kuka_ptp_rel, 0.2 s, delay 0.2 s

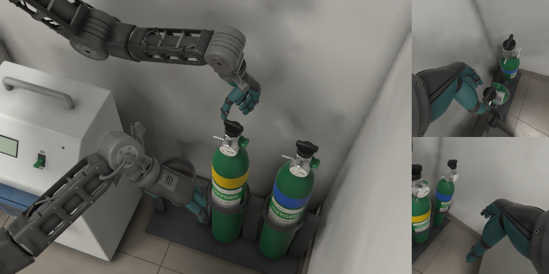R joints 37 14 -63 93 6 -81 63, 527 17 760, 0 0 -100, 100 0 0, 96, tips 15 -12 123, 21 106 124, 4 106 125, -13 107 122. L joints 30 12 -11 83 4 -102 57, 590 272 792, -23 -29 -93, -59 -72 37, 52, tips 15 -13 124, 21 -80 125, 4 -80 125, -13 -81 122. Torso joints 305. Base. Camera 714 -374 1682, -16 52 -84, 96 28 -1

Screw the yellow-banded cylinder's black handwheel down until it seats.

R: PTP_REL {A1 0.26, A2 -0.07, A3 0.13, A4 -0.35, A5 0.12, A6 0.19, A7 -0.20}
L: PTP_REL {A1 0.50, A2 -0.13, A3 -0.07, A4 -0.59, A5 -0.04, A6 0.20, A7 -0.01}
L: GRIP(52.0)
SET_base({forward 0.3, left 0.0, turn_left 0.00})
